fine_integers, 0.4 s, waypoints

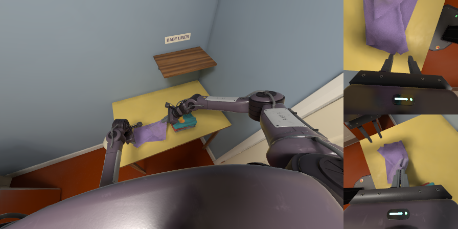R 529 -29 161, 13 65 -74, 98 -19 0, 2. L 457 192 96, 0 -3 -100, -98 -21 0, 41. Base. Camera 126 -13 841, 54 -10 -83, -18 -98 0
52852,-2896,16115,-19901,-16354,-7636,195,45691,19202,9609,24234,-19664,341,4089,0,0,0

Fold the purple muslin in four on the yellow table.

52857,-2909,16114,-19897,-16359,-7632,62,46220,19600,9535,27343,-15101,357,3789,4,1,0
